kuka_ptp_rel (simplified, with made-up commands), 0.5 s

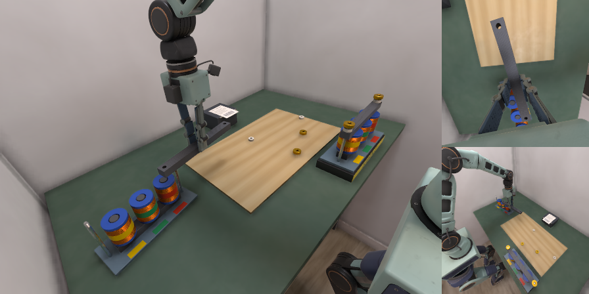R joints -18 30 -4 93 2 57 94, 535 133 975, 0 0 -100, -99 -16 0, 26. Torso joints 348. Base. Camera 130 384 1276, 64 -52 -57, -68 -73 -9

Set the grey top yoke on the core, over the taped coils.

PTP_REL {A1 -10.66, A2 4.72, A3 1.31, A4 -10.46, A5 -0.68, A6 5.40, A7 11.89}
GRIP(15.4)
